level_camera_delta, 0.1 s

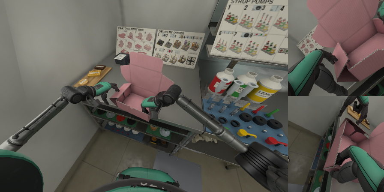R 25 464 290, 7 100 -4, -82 8 56, 7, tips 14 30 125, 23 50 123, 6 54 123, -10 43 54, -22 42 51. L -189 419 393, 16 94 29, -49 33 -81, 82, tips 15 8 124, 22 -91 127, 7 -87 126, -10 -40 66, -21 -39 59. Base. Head 7 42. Camera 508, 0 73 68, 100 0 0

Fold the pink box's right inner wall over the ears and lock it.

R502516499498502502493t502517495i500499499m500501500r500500502l500500500 L469467505498500501504t500500501i500500501m499488500r500500500l501500500 B500500500
